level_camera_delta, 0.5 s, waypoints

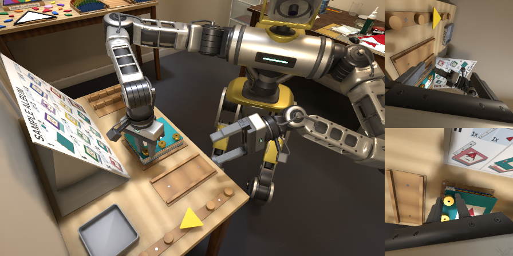R -119 527 435, 0 100 0, -88 0 47, 30. L 84 443 376, -91 29 -29, -24 -95 -19, 110. Base. Camera 582, 3 70 71, 100 -4 0

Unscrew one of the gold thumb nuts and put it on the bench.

R500500500500638500500 L500500500 B500500500
